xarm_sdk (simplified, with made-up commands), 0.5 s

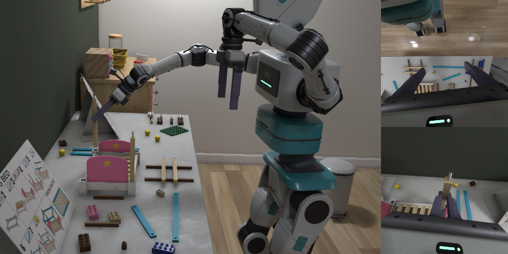R 768 -293 213, 69 -7 -72, -18 -98 -8, 15. L 341 152 418, 0 0 -100, 0 100 0, 128. Base. Camera 741 1402 772, -21 -92 -33, -98 20 6
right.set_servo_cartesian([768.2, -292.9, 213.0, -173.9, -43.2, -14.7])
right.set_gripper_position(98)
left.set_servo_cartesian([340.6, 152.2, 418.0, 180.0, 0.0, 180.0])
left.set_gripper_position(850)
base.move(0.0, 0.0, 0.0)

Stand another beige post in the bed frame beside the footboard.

right.set_servo_cartesian([766.9, -306.8, 197.1, -180.1, -45.0, -8.5])
right.set_gripper_position(0)
left.set_servo_cartesian([340.5, 152.2, 418.0, 180.0, -0.1, 180.0])
base.move(0.1, -0.1, 0.0)
